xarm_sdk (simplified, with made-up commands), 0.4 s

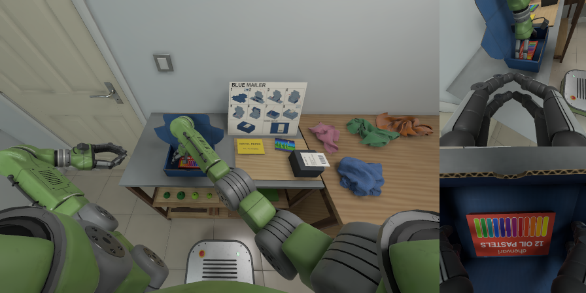R 519 151 878, 0 0 -100, 0 100 0, 126, tips 18 -99 129, 18 97 132, -18 97 132, -18 -97 132. L 448 410 1035, 47 -67 -57, -88 -35 -32, 0, tips 18 8 146, 18 -5 146, -18 -6 146, -18 7 146. Base. Camera 108 4 1535, 61 0 -79, 1 -100 0
right.set_servo_cartesian([518.6, 151.3, 878.2, -180.0, 0.3, 179.7])
right.set_gripper_position(850)
right.move_thumb(18.0, -98.6, 129.0)
right.move_index(18.4, 97.5, 131.7)
right.move_middle(-18.4, 97.3, 131.8)
right.move_ring(-18.4, -97.4, 131.7)
left.set_servo_cartesian([447.9, 410.1, 1034.5, -150.9, -49.2, -91.3])
left.set_gripper_position(0)
left.move_thumb(18.4, 7.9, 145.7)
left.move_index(18.4, -5.1, 146.4)
left.move_middle(-18.4, -6.3, 146.0)
left.move_ring(-18.4, 6.7, 145.9)
base.move(0.0, 0.0, 0.0)

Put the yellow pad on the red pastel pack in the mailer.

right.set_servo_cartesian([518.9, 151.5, 931.7, -180.1, 8.0, 179.7])
right.move_thumb(18.0, -98.4, 128.8)
right.move_index(18.4, 98.5, 130.4)
right.move_middle(-18.4, 98.6, 130.4)
right.move_ring(-18.4, -99.1, 130.2)
left.set_servo_cartesian([447.8, 410.1, 1034.6, -150.9, -49.2, -91.3])
left.move_thumb(18.4, 5.1, 145.4)
left.move_index(18.4, -1.4, 144.0)
left.move_middle(-18.4, -3.2, 144.1)
left.move_ring(-18.4, 3.4, 144.6)
base.move(-0.1, 0.1, 0.0)
